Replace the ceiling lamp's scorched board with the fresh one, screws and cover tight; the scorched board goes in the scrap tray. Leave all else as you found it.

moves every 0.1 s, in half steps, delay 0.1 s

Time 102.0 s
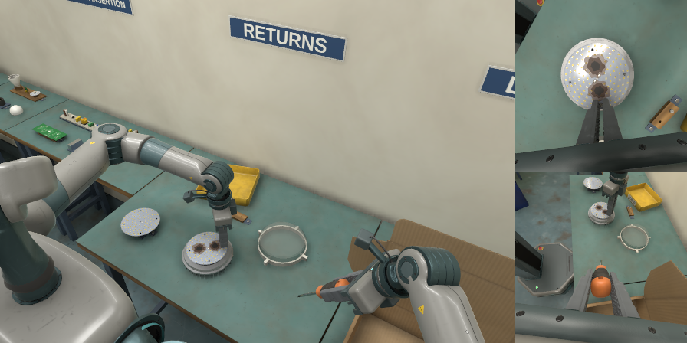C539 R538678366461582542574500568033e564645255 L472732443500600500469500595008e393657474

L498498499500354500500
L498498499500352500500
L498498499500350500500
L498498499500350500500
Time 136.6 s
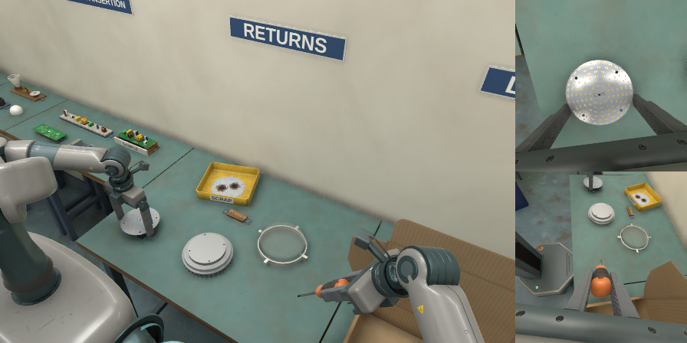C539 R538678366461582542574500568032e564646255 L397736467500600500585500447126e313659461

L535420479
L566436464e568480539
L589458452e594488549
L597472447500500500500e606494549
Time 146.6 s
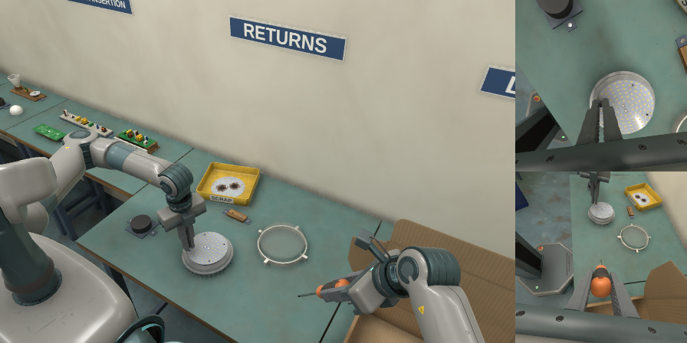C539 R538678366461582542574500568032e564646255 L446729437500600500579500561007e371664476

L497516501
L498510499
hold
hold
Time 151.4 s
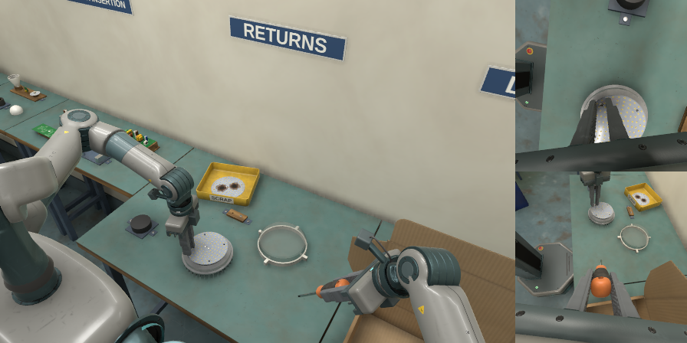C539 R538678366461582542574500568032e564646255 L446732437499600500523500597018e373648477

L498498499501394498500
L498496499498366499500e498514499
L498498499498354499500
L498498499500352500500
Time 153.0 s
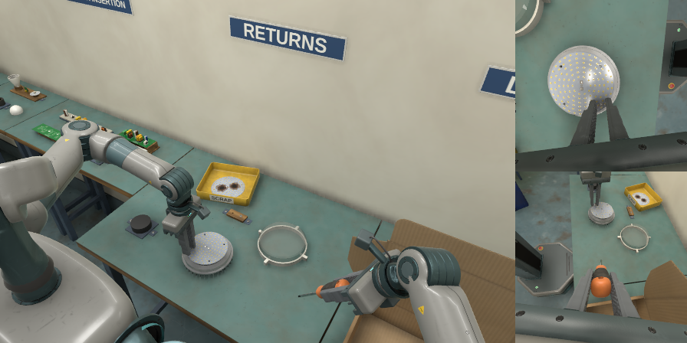C539 R538678366461582542574500568032e564646255 L446732437500600500469500405018e371657477

L497498501501350498500
L497498501501350498500
L498500499500350500500e498516499
L497500498500350500500
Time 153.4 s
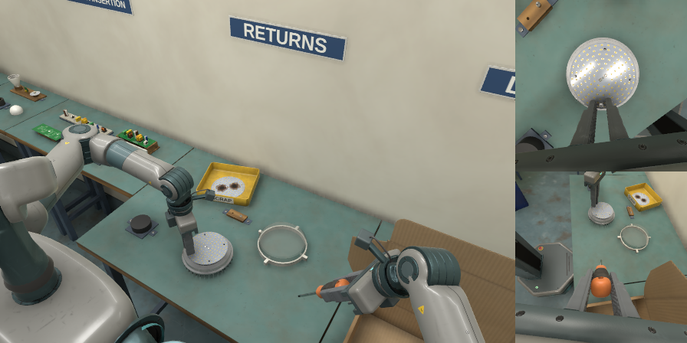C539 R538678366461582542574500568032e564646255 L446732437500600500552500414018e371660476

L498500499500350500500
L498498499500350500500
L498498499500350500500e498514499
L496498500500350500500
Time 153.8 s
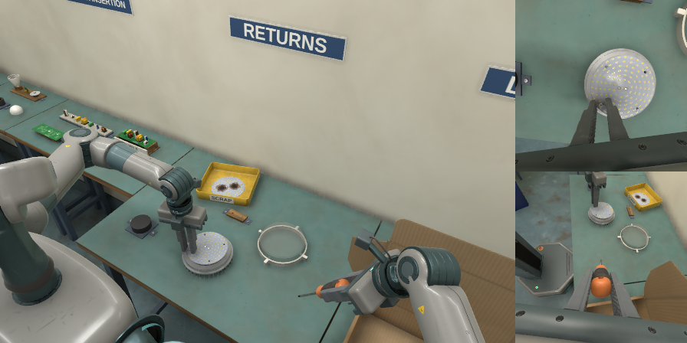C539 R538678366461582542574500568032e564646255 L446732437500600500599500483018e371663476

L497498501500366500481
L498500499500410500500
hold
L498500499
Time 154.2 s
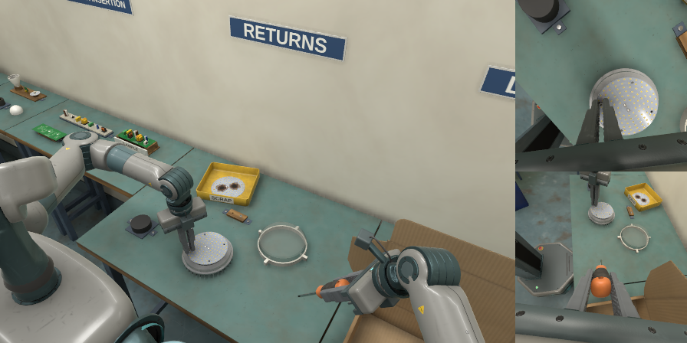C539 R538678366461582542574500568032e564646255 L446732437500600500583500556008e370665476

L498500499500506500500
L498500499500534500500
L498500499500568500500
L498500499500602500500e501486503
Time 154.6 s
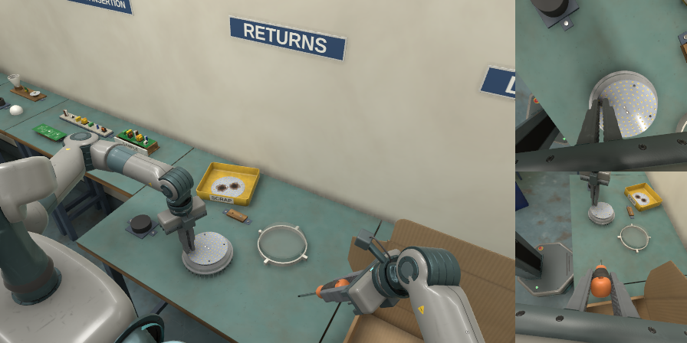C539 R538678366461582542574500568032e564646255 L446732437500600500582500557007e371666476

L498500499500628500500
L498500499500642500500
L498500499500646500500e500478504
L498500499500648500500
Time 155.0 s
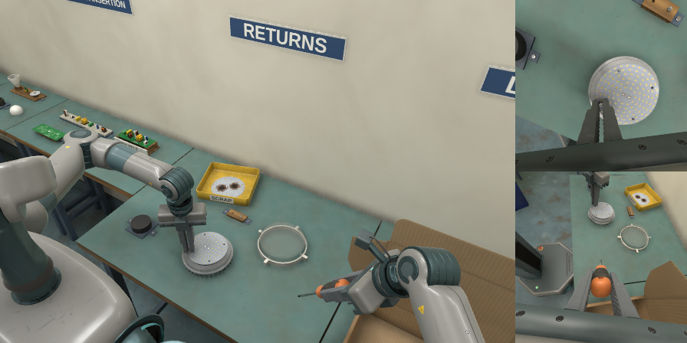C539 R538678366461582542574500568032e564645255 L446732437500600500600500495007e371663476

L498500499500648500500
L498500499500650500500
L498500499498650499500
L498500499498650499500e499484502
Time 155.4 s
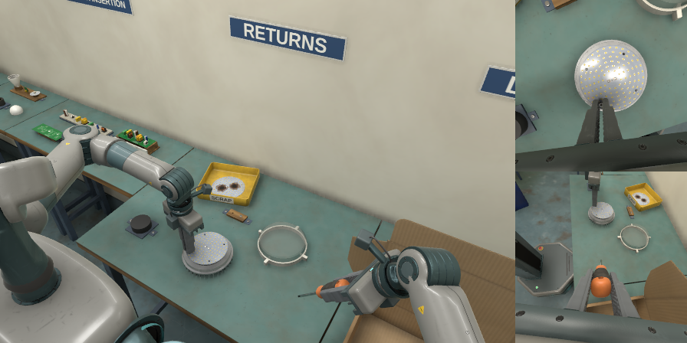C539 R538678366461582542574500568032e564646255 L446732437500600500562501422007e372660476

L497500501498648499500
L497500501500648500500
L497500501500648500500e501480503
L497500501500650500500
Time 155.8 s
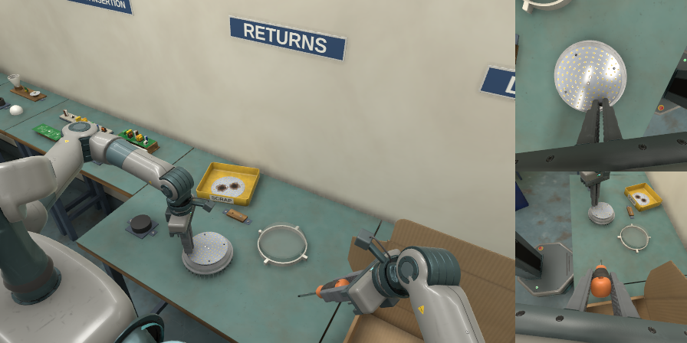C539 R538678366461582542574500568032e564645255 L446732437500600500482500402007e371657477

L497500501500650500500
L497500501500650500500
L497500501500648500500e504486500
L497500501500648500500
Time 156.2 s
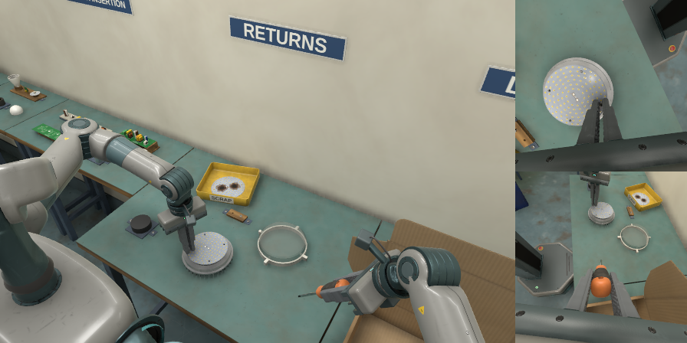C539 R538678366461582542574500568032e564646255 L446732437500600500414500450007e372655477

L497500501500648500500
L497500501500650500500e504486500
L497500501501650498500
L497500501501650498500
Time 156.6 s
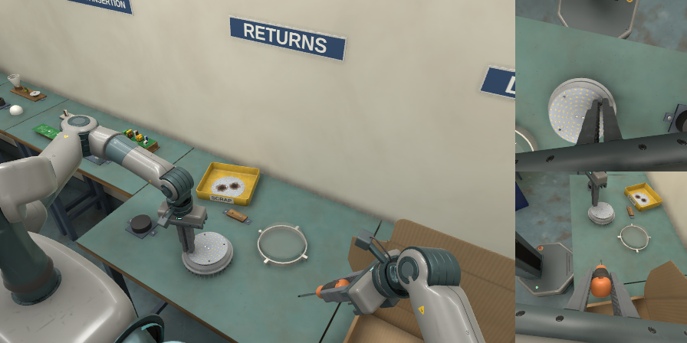C539 R538678365461582542574500568032e564645255 L446732437500600500405500532007e372652477

L497500501501648498500e505486499
L497500501500648500500
L498500499500640500500
L498500499502622501500
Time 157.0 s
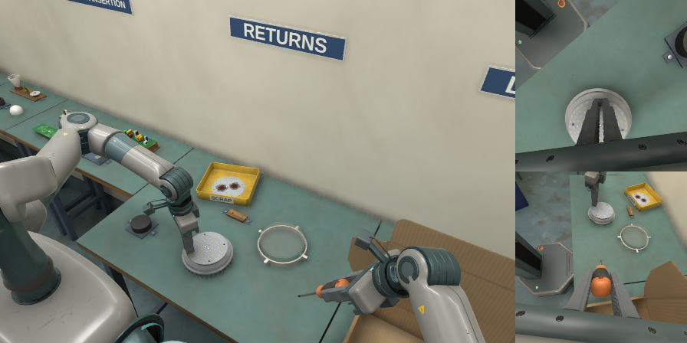C539 R538678366461582542574500568032e564645255 L446732437500600500462500592007e372650477

L498500499502592501500
L498500499500556500500
hold
hold
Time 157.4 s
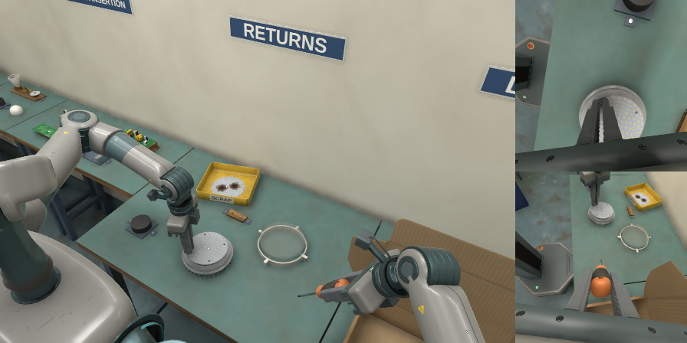C539 R538678366461582542574500568032e564645255 L446732437500600500519500598007e373649477

hold
hold
L498500499501500498512
hold
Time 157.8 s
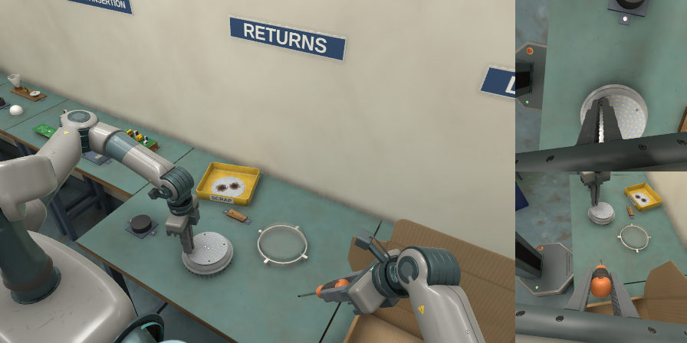C539 R538678366461582542574500568032e564645255 L446732437500600500523500597007e373649477

hold
hold
L496498500500496500500
L496498500500460500500e502498501
L497500501500414500500
